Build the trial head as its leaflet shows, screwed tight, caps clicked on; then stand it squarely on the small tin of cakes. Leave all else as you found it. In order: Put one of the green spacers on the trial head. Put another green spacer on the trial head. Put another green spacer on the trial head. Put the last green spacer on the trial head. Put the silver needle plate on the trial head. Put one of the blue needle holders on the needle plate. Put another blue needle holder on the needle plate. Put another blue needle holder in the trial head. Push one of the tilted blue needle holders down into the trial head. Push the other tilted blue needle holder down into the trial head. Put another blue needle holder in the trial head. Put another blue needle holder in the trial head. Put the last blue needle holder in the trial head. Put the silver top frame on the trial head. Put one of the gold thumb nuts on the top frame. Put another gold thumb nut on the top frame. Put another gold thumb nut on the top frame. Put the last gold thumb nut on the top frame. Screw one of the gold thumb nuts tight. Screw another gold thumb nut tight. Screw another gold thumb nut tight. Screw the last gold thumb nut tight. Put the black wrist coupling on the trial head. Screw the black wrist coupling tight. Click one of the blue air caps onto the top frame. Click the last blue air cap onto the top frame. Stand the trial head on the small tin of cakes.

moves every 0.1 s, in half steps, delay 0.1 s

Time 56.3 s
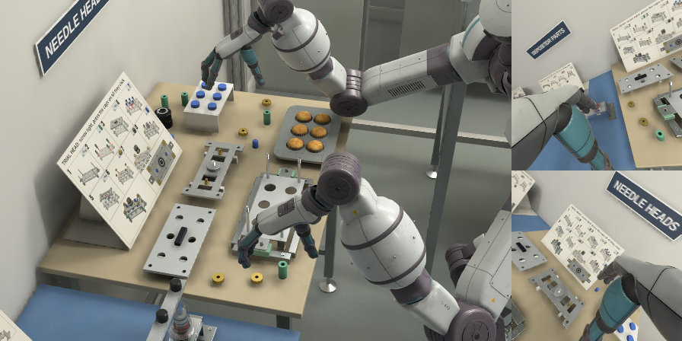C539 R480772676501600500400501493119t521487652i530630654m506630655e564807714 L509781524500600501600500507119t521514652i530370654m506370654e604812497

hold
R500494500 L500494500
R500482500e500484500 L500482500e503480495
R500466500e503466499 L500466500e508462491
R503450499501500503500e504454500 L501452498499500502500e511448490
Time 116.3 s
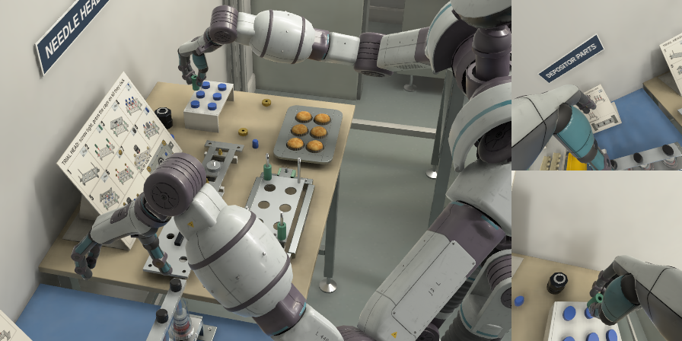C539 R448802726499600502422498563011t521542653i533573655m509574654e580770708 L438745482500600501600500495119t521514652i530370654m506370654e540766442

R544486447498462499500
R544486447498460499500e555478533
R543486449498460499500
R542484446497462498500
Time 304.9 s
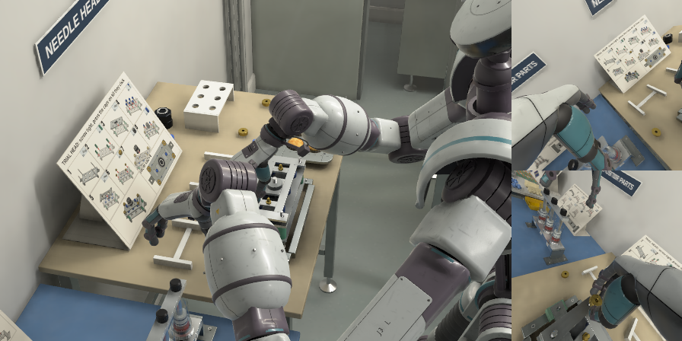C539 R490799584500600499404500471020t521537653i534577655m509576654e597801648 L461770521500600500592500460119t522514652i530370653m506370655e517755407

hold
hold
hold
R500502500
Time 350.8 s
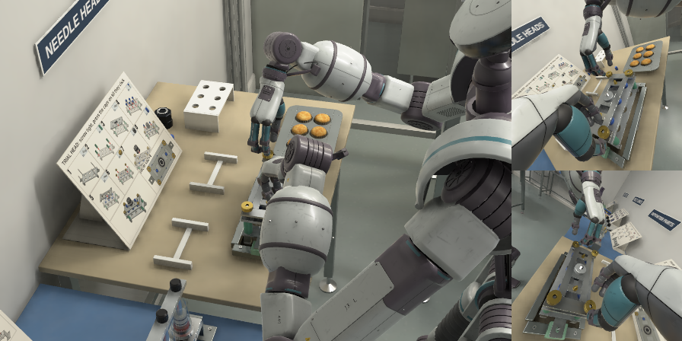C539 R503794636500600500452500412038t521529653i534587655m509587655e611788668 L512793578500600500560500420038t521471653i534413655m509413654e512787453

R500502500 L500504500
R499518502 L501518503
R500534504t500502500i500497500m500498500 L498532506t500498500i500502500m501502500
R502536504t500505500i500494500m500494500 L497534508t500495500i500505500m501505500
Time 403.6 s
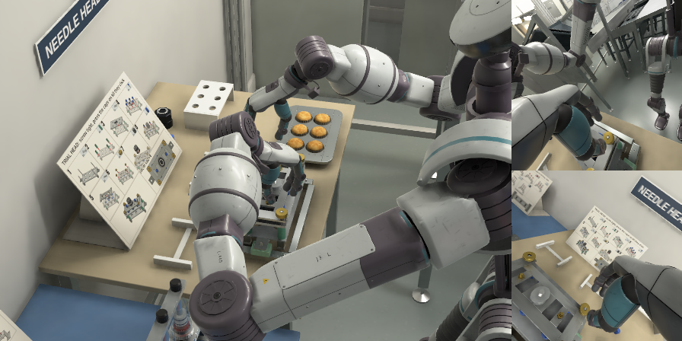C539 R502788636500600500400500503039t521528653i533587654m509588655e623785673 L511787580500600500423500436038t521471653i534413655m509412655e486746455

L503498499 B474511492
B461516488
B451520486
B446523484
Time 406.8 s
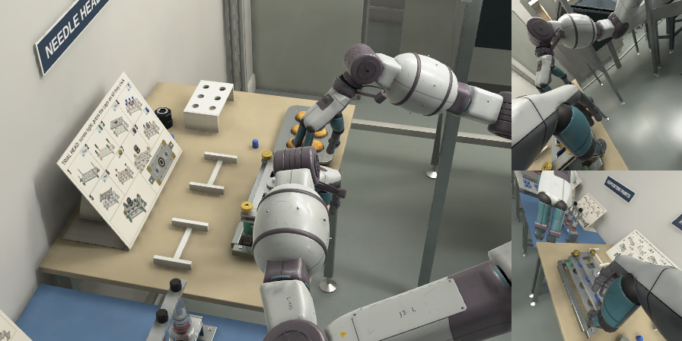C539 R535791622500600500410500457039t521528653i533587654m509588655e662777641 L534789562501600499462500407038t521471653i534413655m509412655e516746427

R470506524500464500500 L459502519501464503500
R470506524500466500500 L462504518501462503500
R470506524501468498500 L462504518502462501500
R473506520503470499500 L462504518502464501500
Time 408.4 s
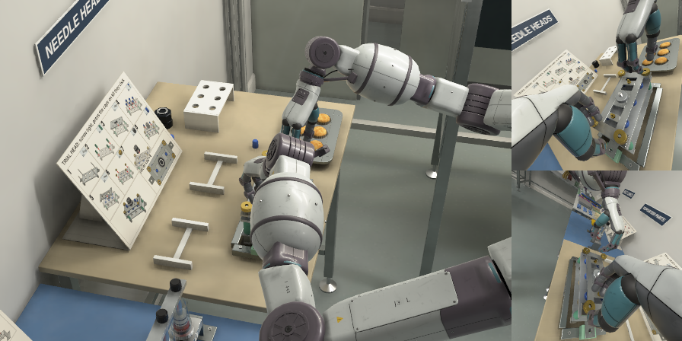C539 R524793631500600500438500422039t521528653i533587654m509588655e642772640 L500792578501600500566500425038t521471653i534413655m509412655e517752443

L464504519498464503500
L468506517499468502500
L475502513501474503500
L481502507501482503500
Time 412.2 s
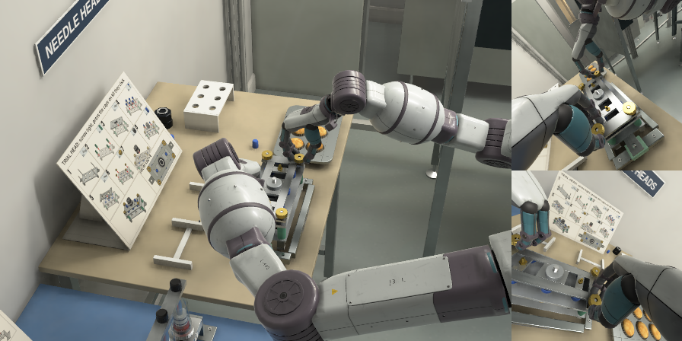C539 R524802631499600499415500553019t523538652i534578654m508576654e654790628 L490801585500600501463500407019t522462653i534423655m509423654e515746455

R502500501503554499500 L500500500498554499500
R503500499504536498500t499510497m500496498 L500500500497536501500t500488497i499508497m499505498e501486546
R502498501502512497500t499505499i499497499m500499499 L500500500497512501500t500494499i499503499m500502499
R502498501501490498500t500499500i500501500m500501500 L500498500497490501500t501500500i500499500m501500500
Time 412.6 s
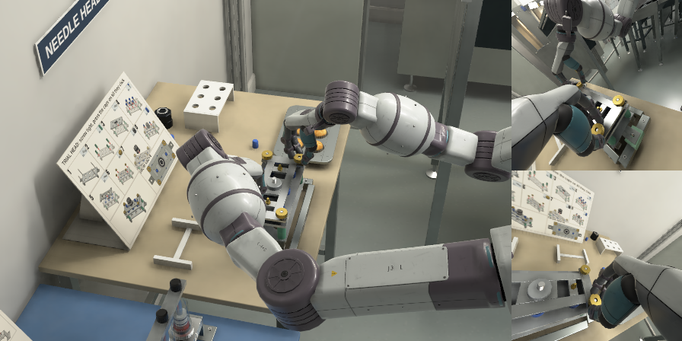C539 R524802631500600500439500579019t523537652i534578654m508576654e646795621 L490801585500600501433500426019t521462653i535423655m509423654e516745467

R502496501501464498500 L500498500498466499500t500501500m500499500
R502496501501444498500t500499500i500501500m500501500 L500498500500446500500
R502496501500430500500m500501500 L501498498502432501500t500501500i500499500m500499500e493498429
R500498500499424502500t500498500i500501500m500502500 L503498499502426501500t500501500i500498500m500498500
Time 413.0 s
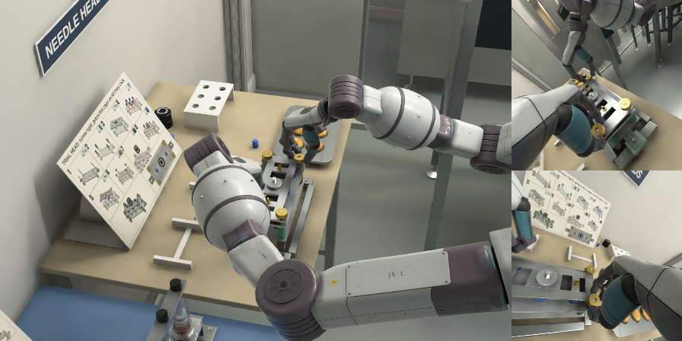C539 R524801632501600501422500563023t523536653i534581655m508577654e650792625 L489801585500600499452499412023t521464653i535421655m509421655e515746461

R498498499499422502500t499494500i500505500m500507500 L503498499502424501500t501505500i499494500m500494500e501512443
R498502499497422501500t499494500i499507499m500509500 L504502500503424499500t501508500i499490499m500492500e516552460
R497502501497422501500i499505500 L503500502503422499500t500506500i499493499e531584477
R497496501497418501500m501504500 L501496503503420502500i500497500e543598499
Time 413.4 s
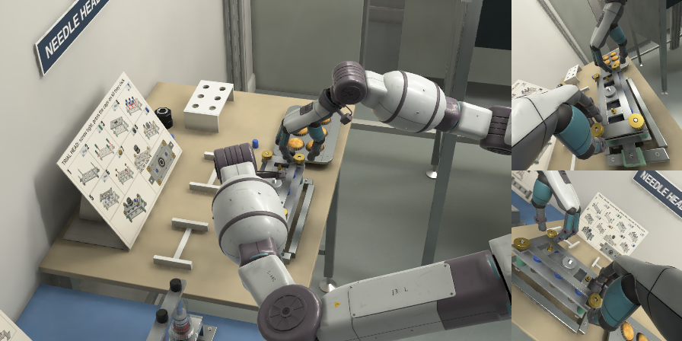C539 R524801632501600501400501505035t522530653i534587654m508585654e657784634 L490801585501600499513499401036t522470653i534413655m509414655e516749449

R500500500497414501500e477468521 L502500501501416503500i500501500e541580514
R498500499497414501500i500499500 L502502501501414503500
R497500501497420501500t499499501 L501498503500420504500
R497500501497430501500t499501501i500498500m500499501 L501502503500432504500t500496500i500503500m500503500
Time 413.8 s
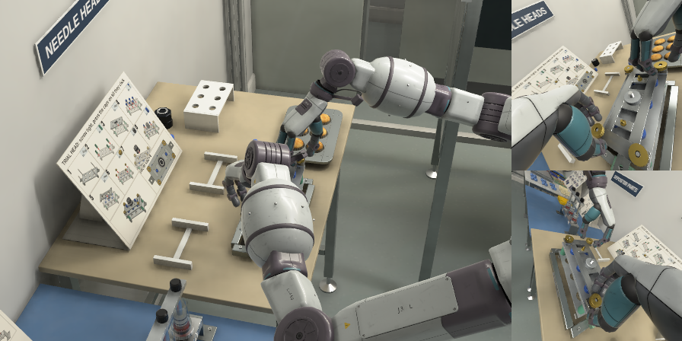C539 R524801632501600502416501446037t522529653i533587655m509587654e652777639 L490801585501600500568499427039t521472653i534413655m509412655e523765451

R497502498497450501500t499505500i500495500m500495500 L501502503499450502500t500493500i500506500m500506500
R497500498497472501500t500508500i500492500m500492500 L502502501499472502500t500490500i500509500m500509500
R499500497498496499500t500510500i500490500m500490500 L502498501499496502500t500489500i500510500m500511500
R501498498498518499500 L501500498499518502500t500494500i500506500m500506500
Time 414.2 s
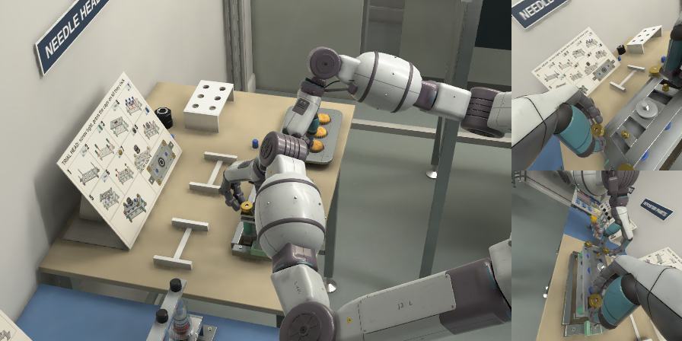C539 R524802632500600500436500423026t521535653i534581655m509581654e644774640 L490801585501600500587500450024t521464654i534420655m509420655e526770458

R500498500500542500500t500501499i500499499m500500499 L498500499499542502500t500502499m500501499
R502500501500562500500t501506497i499498498m499498497 L498500499500562500500t500493498i499503499m499504498e481476459
R502500501499576502500t502512496i499496498m499496497 L500500500501576498500t500487496i499506498m499506497
R500498500501582503500t502510497 L501500498501582498500t501483495i499507497m499507497
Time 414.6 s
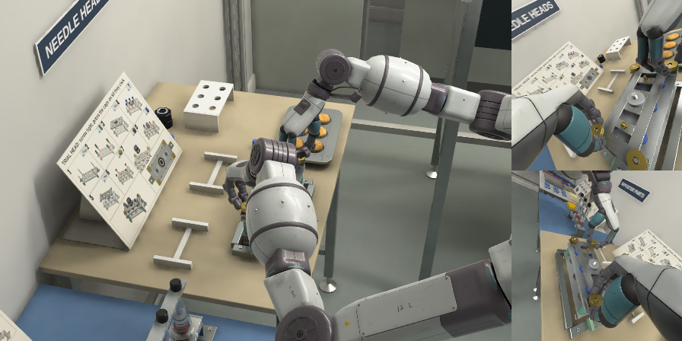C539 R524802632502600500413501451021t521538652i534579654m509579654e650776640 L490801585500600499564499423021t522464653i534422655m509423655e524766453

R502496501501582503500t502510498i499493499m500494499e534530481 L498498499501582498500t501484496e477454480
R502498501501580503500 L497498501502580497500
R500498500501578503500t501510497i499492498 L497498501502578497500t500486496i499508498
R500498500502576501500t500511497 L497498501501578498500
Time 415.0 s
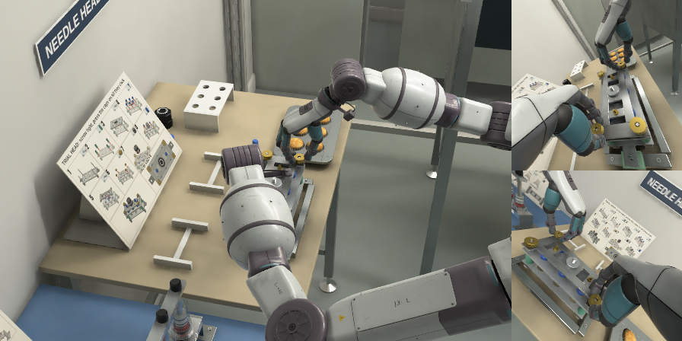C539 R524802631501600499400501509020t522538653i534579655m509578654e657782636 L490801585499600499508499400019t522462653i534422654m508423654e519758450

R502498501502578501500 L499498502501578498500
R502498501502576501500 L499498502499576497500
R502498501501572498500 L499498502499572497500
R500500500501558498500 L499498502499558497500
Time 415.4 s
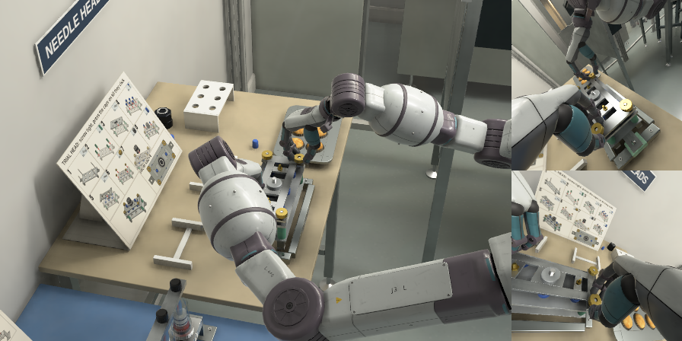C539 R524802631499600499421500562019t522538653i534579655m509577654e653790628 L490801585499600500453500412019t522462653i535422655m508423654e518755459

R500500500501540498500 L499498502498540499500
R502498501t500506499i499497499m500498499 Lt499493498i499504499m500503499
R502498501503494499500t501500500i500501500m500501500 L502496501500496500500t500501500i500501500m500501500
R502496501503468499500 L502496501500472500500i500499500m500499500e496502466
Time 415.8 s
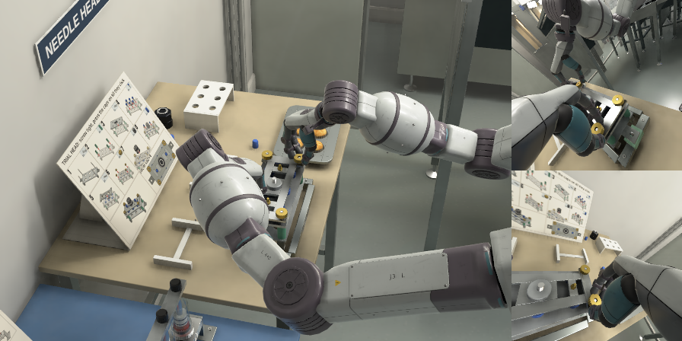C539 R524801631500600499438500579020t522537653i534579655m509577654e645794622 L489801585500600500434500425020t522462653i535422655m508422654e519752469

R502496501501446498500t500500499i500501500m500501500 L502496501500448500500
R500498500501430498500t499500499i500501500m500501500 L500496500500432500500t501500500i500499500m500499500
R500500500500420500500t499500500i500501500m500502500 L503500499500422500500i500499500m500498500e509532434
R500500500499414502500t499495500i500505500m500506500 L504500500502416501500t501504500i500495500m500495500e529568452
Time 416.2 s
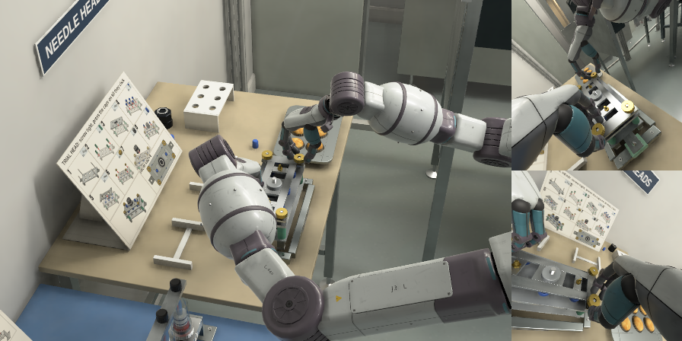C539 R524801631501600501412500547024t522536652i535581655m509578654e652789628 L489801585500600499469499405023t522464653i535420655m508421655e518754459

R499498502497410501500t499493500i499507499m500508500 L504500500502412501500t500509500i499492500m500492500e552602479
R499500502497408501500i499506500 L503502502502410501500t499507500e563608502
R499500502497408501500t500497500i499502500 L501498503501408503500i499497500e552580512
R500502500497406501500e468470517 L500500500501408503500
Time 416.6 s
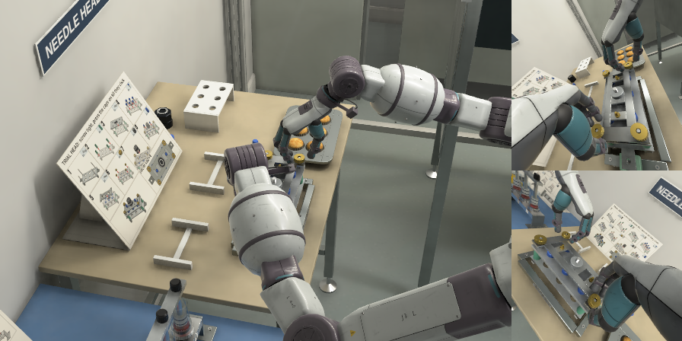C539 R524801632501600502401501483037t521530653i534588654m509586654e657780638 L490801585501600500534499406038t522471653i534413655m508413655e527772454

R498500499497412501500t500499501 L500500500500414504500
R497500498497424501500t500500501 L502502501500424504500t500498500i500503500m501501500
R496502500497442501500t500504500i500496500m500497500 L502502501501442503500t500494500i500506500m501504500
R498502499496462500500t500508500i500493500m500493500 L502504501499462502500t500491500i500509500m500508500
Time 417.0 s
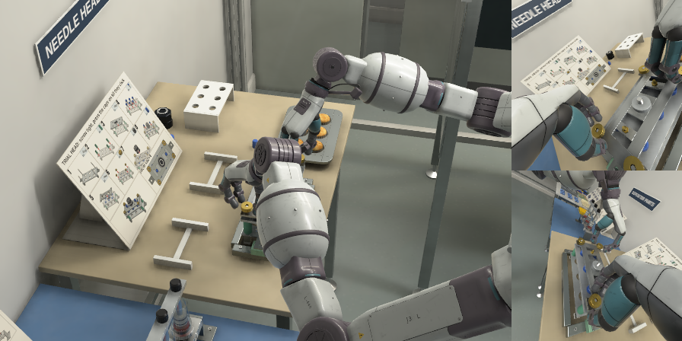C539 R524801632500600502428501430038t521529653i533587655m509587654e649774641 L490801585501600501581500442037t522471653i534414655m509413655e534781460

R499502497498486499500t500510500i500490500m500490500 L500500500496488502500t500489500i500510500m500510500
R500498500500510500500t500511500i500489500m500489500 L502498501499510502500t500490500m500511500
R501500498500534500500t500500499i500499500m500501500 L501500498499534502500t500501500m500506500
R502500501500556500500t501504498i499499499m500501499 L501500498500556500500t500495498i499504498m500501498
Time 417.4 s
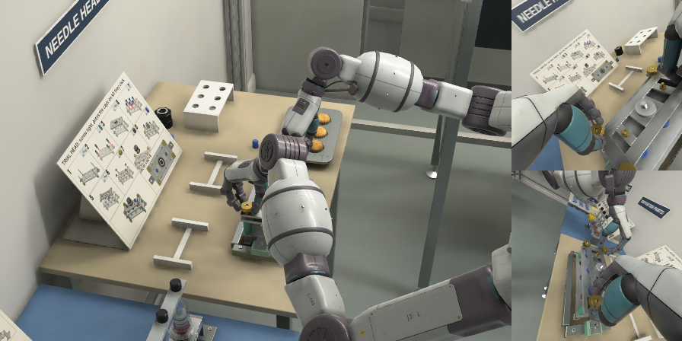C539 R524801632500600500431500428021t521537654i534579656m509578655e645773641 L490801585500600500583500445021t522464654i534423656m509422656e535782463

R502500501500572500500t502509497i499497498m500498498 L500502500500572500500t500490497i499507498m499503497
R500498500499584502500t502511497i499495498m500496498e543548473 L500500500501586498500t500484495i499509497m499505496
R502498501501590503500m500496498e530562457 L498498499501590498500m500506498
R500498500501590503500t502511497i499492498m500494498 L498500499501588498500t501485496i498509497
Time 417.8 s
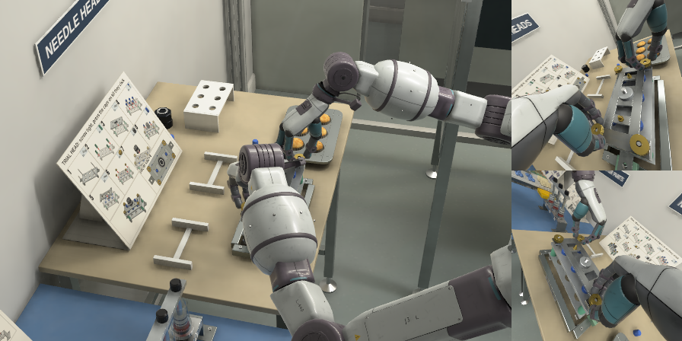C539 R524802632501600500403501475020t521539652i534580654m509579654e654779638 L490801585499600499540500408019t521463653i534423655m508423654e531777455

R500498500501588503500 L497498501499588497500
R502498501502588501500 L497498501500588496500
R502498501502588501500 L497500501500588496500
R500498500502582501500e460526462 L497498501499582497500
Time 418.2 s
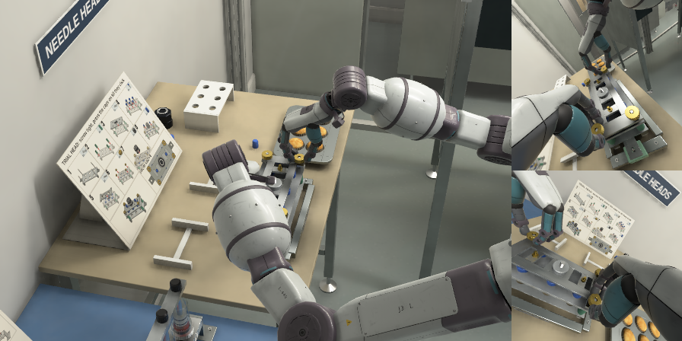C539 R524802631500600499408501540020t522539652i534579655m509578654e655789630 L490801585499600500476500403019t522462653i534423655m509423654e525768458

R500498500503572499500 L499498502499572497500
R500498500503552499500 L499498502499552497500
R500500500501532498500 L500498500498534499500
R502500501501516498500
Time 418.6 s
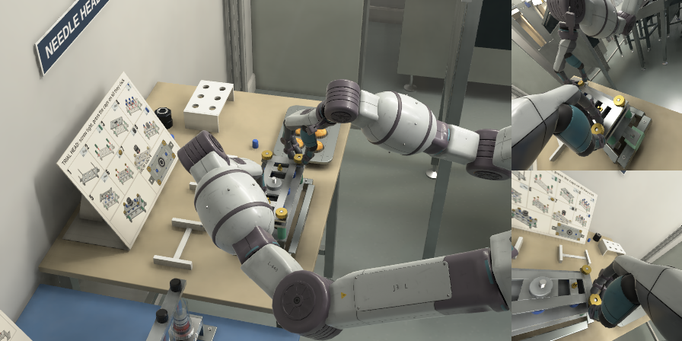C539 R524802631499600499437500577020t522538652i534579655m509577653e647794622 L490801585500600501435501424019t522462653i534423655m509423654e523761471

L500498500500506500500
L500498500500502500500
hold
R502498501501498498500t500509498i499494498m500498499 Lt500489497i499508498m500505498
R502498501501490498500t500504499i500498499m500499499 L500498500500490500500t500496499i500503499m500502499
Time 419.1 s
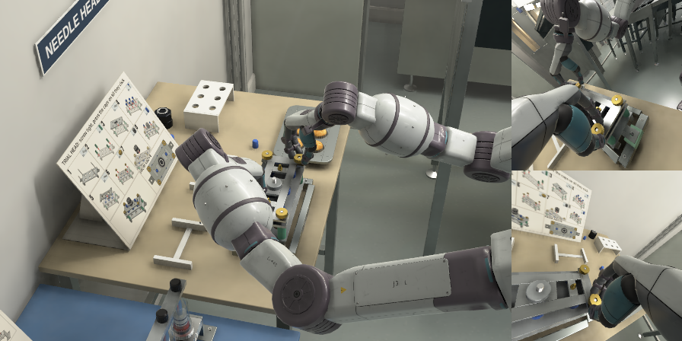C539 R524802631499600500440500580020t522538652i534579655m509577653e645795620 L490801585500600500431500427019t522462653i534423655m509423655e523760473

R499498502501478498500t500499500i500501500m500501500 L500498500500478500500t500501500i500499500m500499500
R499496502500460500500e532480532 L501498498500460500500
R499496502500440500500t499500500i500501500m500501500 L502498501500442500500i499499500
R502498501500424500500t499500500i500501500m500501500 L502498501500428500500t500501500m500499500e515542440
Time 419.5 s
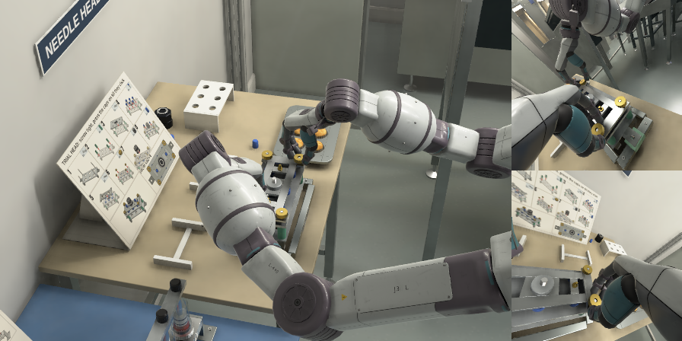C539 R524801631501600500432500573022t523536653i534580655m509578653e648793624 L490801585500600500440500420022t522464653i534422655m509421655e523762468

R500500500499414502500t499498500i500503500m500503500 L503500499500416500500t501502500i500498500m500498500e528560449
R499498502499410502500t500494500i500507500m500508501 L503500499502412501500t501506500i500493500m500494500
R499498502497408501500t500494500i499506500 L503500499501410503500t500507500i500491499m500493500
R499498502497408501500m500505501 L502498501501410503500t499505500i500494500e529542485
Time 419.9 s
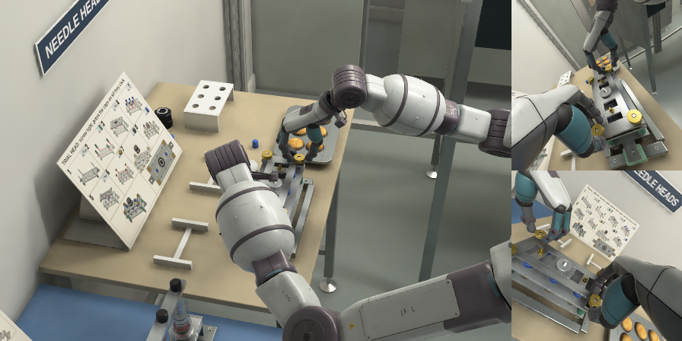C539 R524801631501600502401501517029t522533653i534584655m509582654e656784634 L490801585501600499501499400028t522467653i534418655m509418655e528772458

R500502500497406501500e479468522 L502504501502408501500i500498500
R499502502497408501500m500501500 L502504501501410503500
R497500501497418501500t499499500 L502500501500420504500
R497500501497432501500t499502500i500498500m500497500 L502500501500434504500t500496500i500505500m500503500
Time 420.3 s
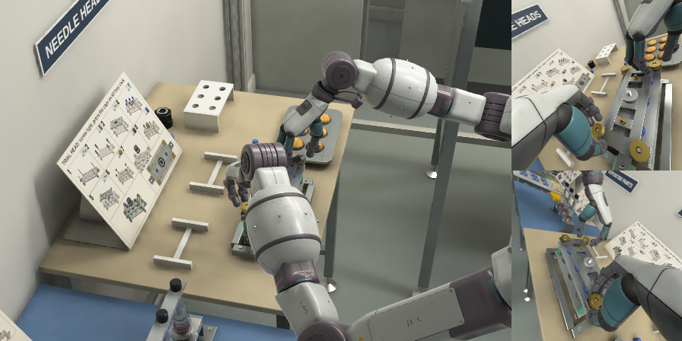C539 R524802632501600502413501451037t522530653i533587655m509587655e652776640 L490801585501600500563499423039t521472653i534412655m509413655e534781458

R498502499496452500500t500506500i500494500m500494500 L503502502499452502500t500492500i500508500m500507500
R499500497497474501500t500510500i500491500m500491500 L502504501499474502500t500489500i500510500m500510500
R499498497498498499500t500510500i500489500m500489500 L500502500498500503500t500489500m500511500
R500498500500522500500t500509500i500495500m500495500 L501500498497522501500t500501499i500507499m500506499
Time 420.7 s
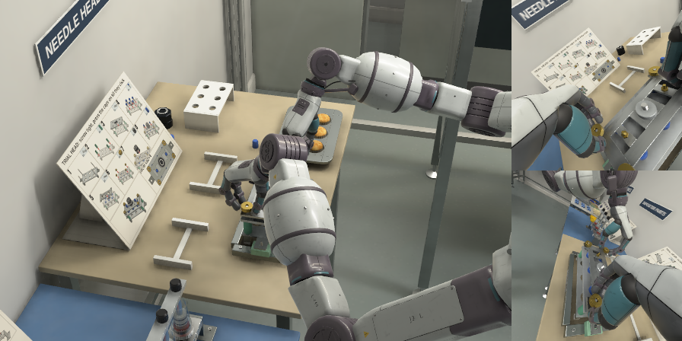C539 R524802632500600500436500423026t522535653i533582655m509581654e645773640 L490801585501600501587500451025t522465654i534420655m509419655e538785465

R500498500500546500500t500501499i500499499m500499499 L501500498498544499500t500496499i499503499m500502499
R500500500500564500500t501506497i499497498m499498497 L500502500500564500500t500491497i499505498m499504497
R500500500499578502500t502511496i499494498m499494497 L501500498500580500500t501485496i498507498m499506497
R503498499499588502500t502512497e547530485 L499500497501590498500t501485496i499507498
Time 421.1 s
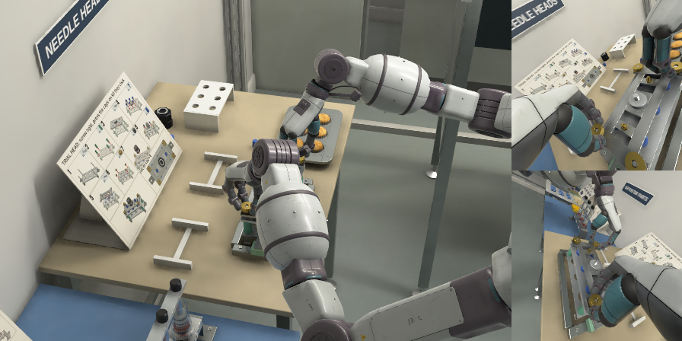C539 R524802632501600500416501446022t521537653i534579654m509578654e651775640 L490801585500600499568500427021t522464653i534423655m509423655e535782460

R501496498501592503500t502512497i499493498 L498500499502592497500
R500498500501592503500m500494498 L498500499502592497500i499508497m500506497
R500498500502590501500t502512497i499492498 L498500499501590498500
R500498500502588501500 L497498501499590497500t500487496
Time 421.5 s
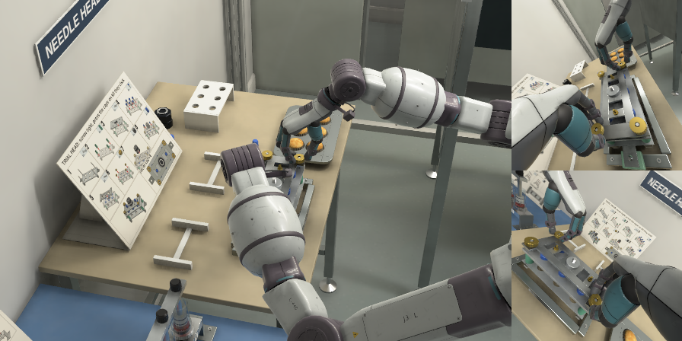C539 R524802631501600499401501510020t521538652i534579654m509577654e658782636 L490801585499600499507499400019t522462653i534423655m509423654e529773457

R500498500502584501500 L499498502499584497500
R500498500503576499500 L500498500499576497500
R501498498503560499500 L500498500499560497500
R501498498501542498500 L499498502499542497500
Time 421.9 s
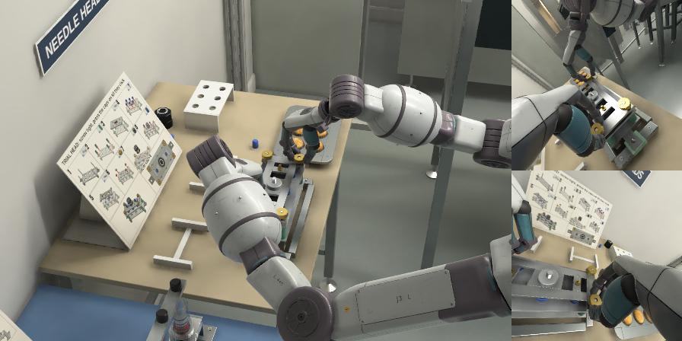C539 R524802631499600499425500566019t521538653i534578655m509576654e650791627 L490801585499600500448500415019t522462653i534423654m509422654e525765468

R500498500t501507498i499497499m500498499 Lt500493498i499504499m500503499
R500496500504494498500t500499500i500499500m500499500 L502496501498494499500t499500500i500501500m500500501
R500496500503470499500i500501500m500501500 L503496499500470500500t500501500i500499500m500499500
R502496501501448498500i500501500 L503496499500450500500
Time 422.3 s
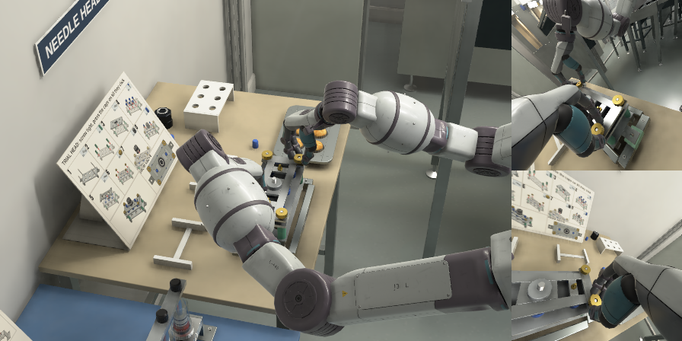C539 R524802631500600500436500577021t521536653i534578655m509577654e646792624 L490801585500600500435500424021t522463653i534422655m509422655e524762472

R502496501500430500500t500500499i500501500m500502500 L501498498500432500500i500499500m500499499
R500496500500416500500i500501500m500502500 L502498501500418500500t501500500i500498500m500499500e522554443
R500500500500408500500t500495500i500505500m500506500 L503500499502410501500t500504500i500495500m500495500e534564455
R499500502497406501500t500493500i500508499m500508500 L503502499502408501500t500508500i499492500m500492500
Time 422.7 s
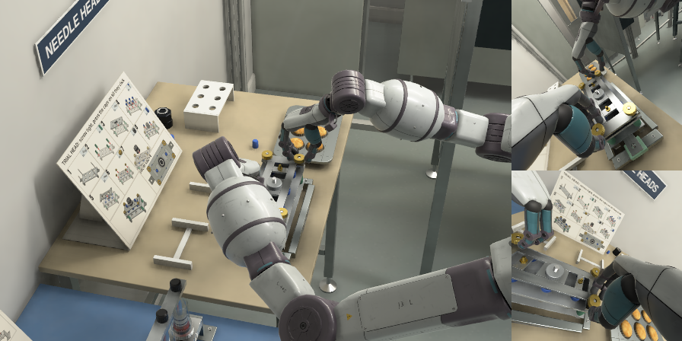C539 R524801631501600501411500546024t522535653i534580655m509578654e655786632 L490801585500600499470499405024t521464653i534420655m509421654e527770462

R499498502497408501500t500495501i499506500 L500498500501408503500
R499500502497408501500e483466522 L502502501501408503500t500503500i500497500
R499504502496408500500 L502504501501410503500m500499500e536544521
R497502501496416500500m500501500 L502502501501418503500
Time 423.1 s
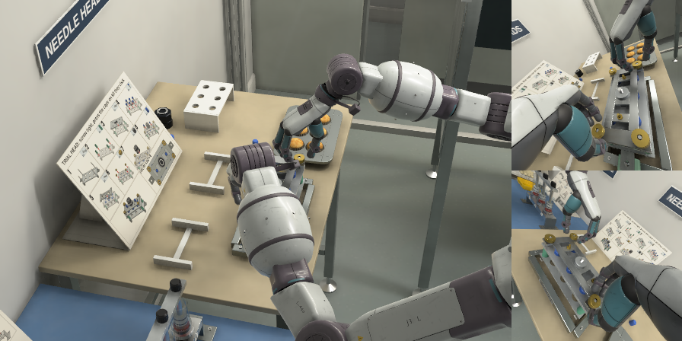C539 R524801632501600502404501471037t521529653i534587655m509586654e656777640 L490800585501600500545499411038t521472653i534413655m509413654e533780458

R498500499497428501500t500502500i500498500m500499500 L502502501501428503500t500498500i500502500m500501500
R498502499497446501500t500506500i500494500m500496501 L502502501498446503500t500494500i500506500m500505500
R498502499498466499500t500509500i500491500m500492501 L503504499496468502500t500491500i500509500m500508500
R499500497498492499500t500511500i500490500m500490500 L502502501497492501500t500490500i500510500m500510500
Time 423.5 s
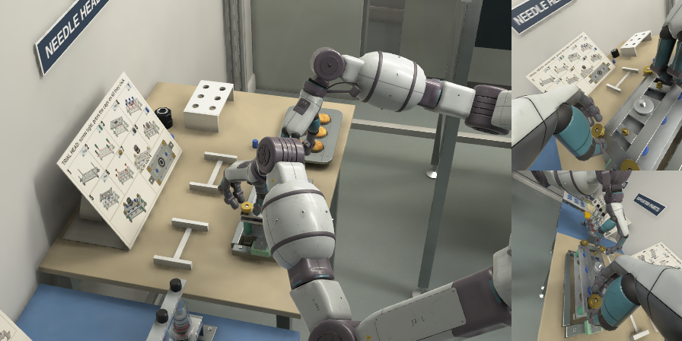C539 R524801632499600501430500429036t522530653i534586655m509586654e646772641 L490801585501600501582500443036t522470653i534414655m509413654e540786465

R499500497498516499500t500509500i500494500m500494500 L500502500499514502500t500490500i499506500m500510500
R501500498500538500500t500499499i500499499m500494499 L500500500499540502500t500502500m500499500
R500500500500558500500t501505498i499496498m500497498 L499502497500560500500t500496498i499502499m500501499
R500500500500576500500t502511497i499493498m500495498e552524493 L498502499500576500500t500490497i499505498m500504498
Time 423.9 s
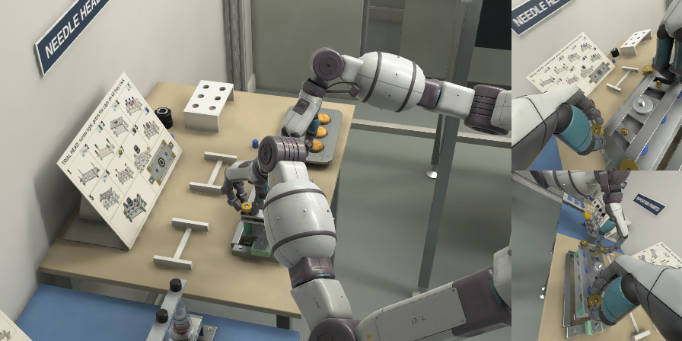C539 R524802632500600500426500433022t520536654i534579655m509578655e648773641 L490801585500600500579500439021t522464654i534422655m509421655e539786464

R502498501500588500500t503516496i499492498m500494497e543552471 L498500499501586498500t501486496i499507497m500507497
R502498501501592503500e529560459 L498498499499590497500
R502500501501592503500 L498498499499592497500t500486496i499508498
R502498501502592501500 L496498500502592497500
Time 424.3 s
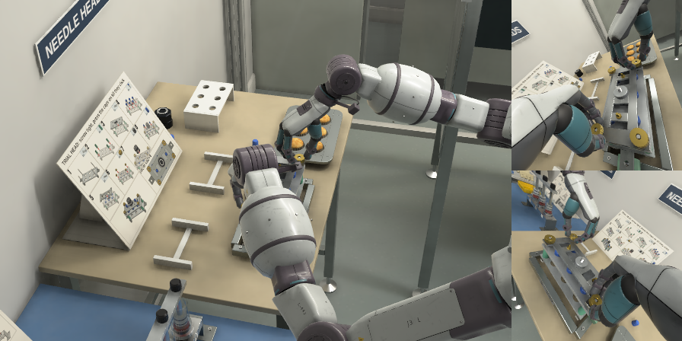C539 R524802631501600499401501488019t521538653i534578655m509577654e656782636 L490801585499600499529499404019t522462653i534423654m509422654e532778457

R502498501502592501500 L497498501502592497500
R500500500502590501500 L497498501499588497500
R500500500502580501500e455526463 L497498501499580497500
R500498500503566499500 L499498502499566497500
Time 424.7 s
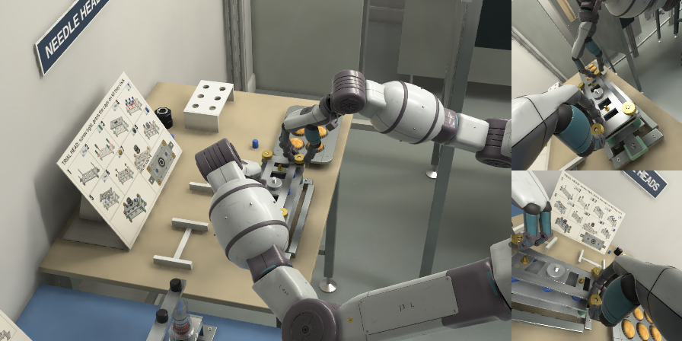C539 R524802631500600499415500553019t521538653i534578655m509577654e652791627 L490801585499600500463499407019t522462653i534423655m509422654e526769465

R500498500503546499500 L499498502499546497500
R500498500501528498500 L499498502498526499500
L500498500500512500500
L500498500500504500500
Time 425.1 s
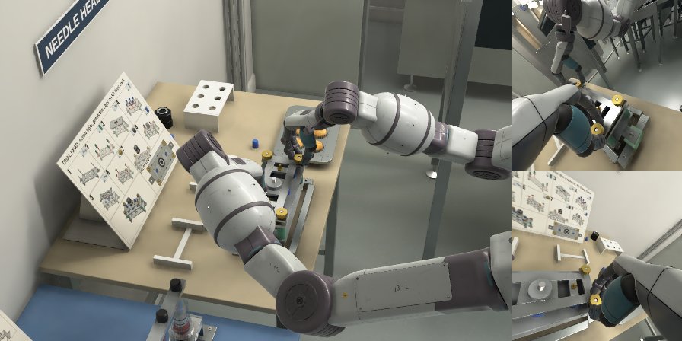C539 R524802631499600499439500580019t521538653i534578655m509577654e645794622 L490801585500600500433500426019t522462653i534423655m509422654e525763474

hold
hold
R502498501501490498500t501508498i499495499m499496499 L500498500500490500500t500492498i499505499m500504499
R499498502501478498500t500501500i500499500m500499500 L502496501500476500500t500499500i500501500m500501500
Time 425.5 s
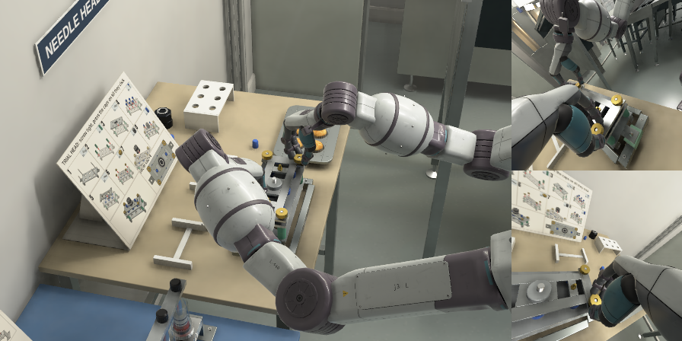C539 R524802631500600500440500580019t521538653i534578655m509577654e645794621 L490801585500600500431500427019t522462653i534423655m509422654e525763474

R499496502502458501500t500499500i500501500m500501500e534478532 L502496501499458502500t500501500i500499500m500499500
R502496501500440500500 L500496500499440502500
R502498501500424500500t500500499i500501500m500502500 L502498501502426501500t500500499i500499500
R500500500499414502500i500501500m500502500 L503502499503416499500t501500500i500499500m500499500
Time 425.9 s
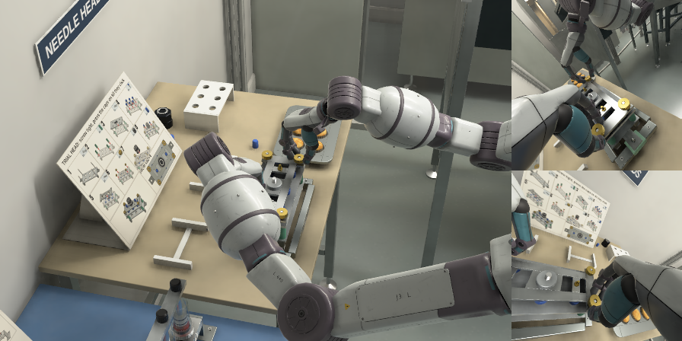C539 R524801631501600501419500559023t522535654i534580655m509578654e651790628 L490800585500600499456499410023t522464653i534421655m509421654e526767467

R500500500497410501500t499496500i500504500m500505500 L501502498502412501500t501503500i500496500m500496500
R499498502497410501500t499493500i499508499m500509499 L502500501502410501500t500507500i500492499m500492500
R499500502497408501500m500507500 L502502501502410501500m500494500
R499500502497406501500i500504500e475468520 L503504499501410503500t499504500
